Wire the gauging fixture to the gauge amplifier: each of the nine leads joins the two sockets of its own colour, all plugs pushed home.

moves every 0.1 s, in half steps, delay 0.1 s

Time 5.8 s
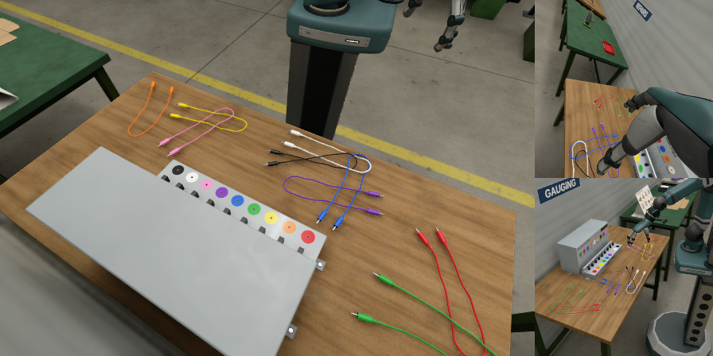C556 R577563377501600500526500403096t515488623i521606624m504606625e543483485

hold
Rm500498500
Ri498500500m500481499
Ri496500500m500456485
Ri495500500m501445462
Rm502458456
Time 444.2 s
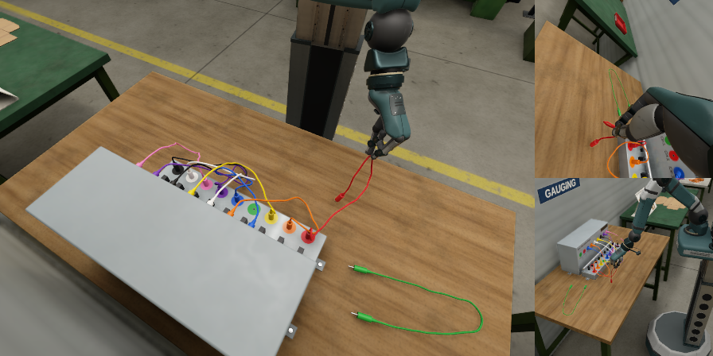C556 R562614344481598492537500407000t516538626i518553626m506545563e555479406

R496534535501498502500
R497536537
R498538539
R497538537498498501500
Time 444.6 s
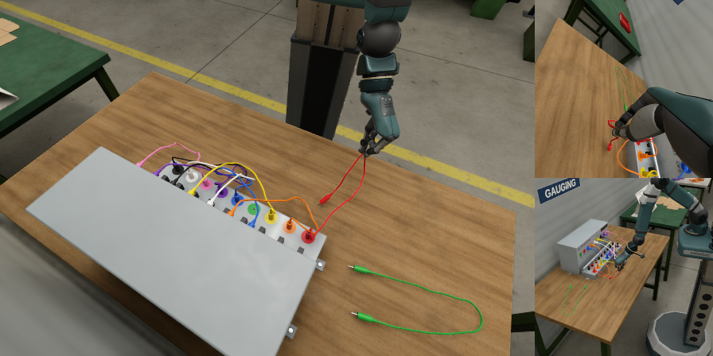C556 R562621351480598492538500408000t516538626i518553626m506545563e555483403

R500542534
R505544528501496502500
R509546520501496502500
R513546515500494500500
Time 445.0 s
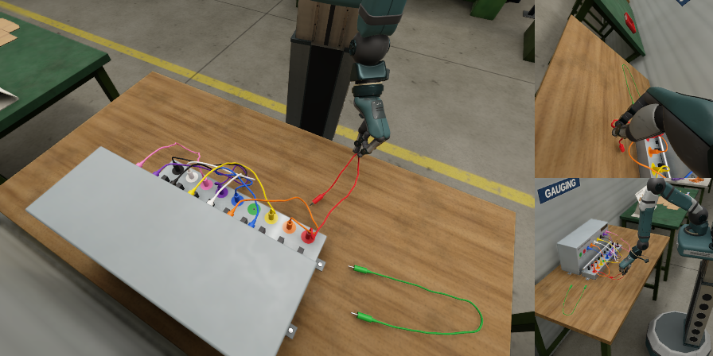C556 R562630358479597491540500409000t516538626i518553626m506545563e556489398

R516546510500494500500
R519546507500494500500
R522546504500492500500
R526544502498492501500
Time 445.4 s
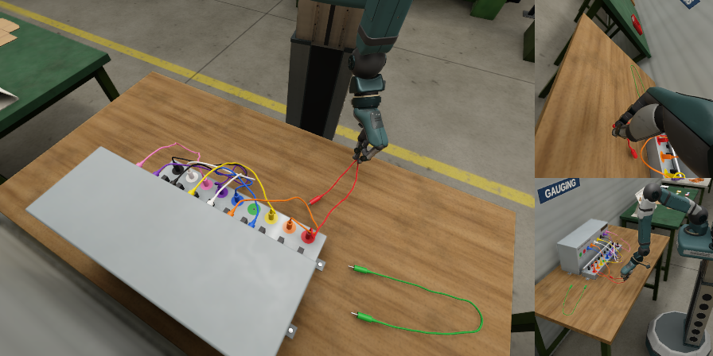C556 R565640359479597490544500410000t516538626i518553626m506545563e559498394

R528540502498492501500
R527538500500492500500
R527536500501492502500
R525532498500492500500
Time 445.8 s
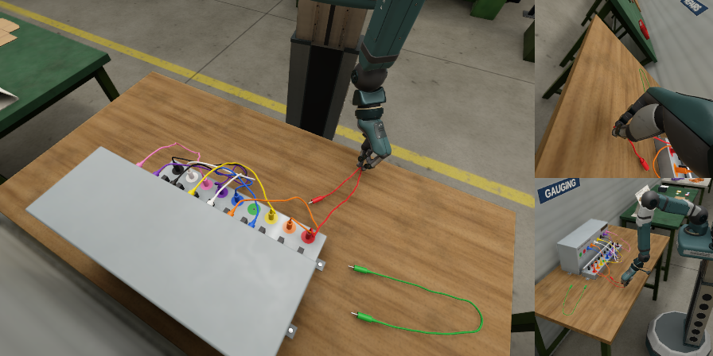C556 R571648359479597489549500413000t516538626i518553626m506545563e563507390

R520524498500494500500
R516518499500496500500
hold
R503504501
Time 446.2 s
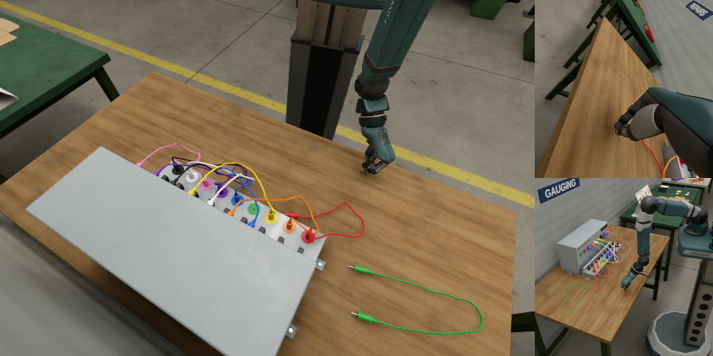C556 R574653359479597488552500415000t512543624i519548625m506545563e566512389

hold
Rt506515495i501487495
hold
Rt506512496i501490496m500500501
Rt504499498i500503500m500499505
Rt504484500i499517501m500499509
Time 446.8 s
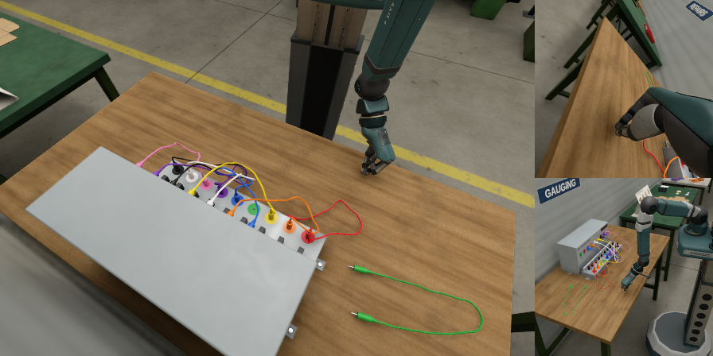C556 R574653359479597488552500415000t511542624i518549625m506545563e567513389

Rt503480500i499521501m500501508
Ri498518500m500500506
Rt500492500
Rm500499502
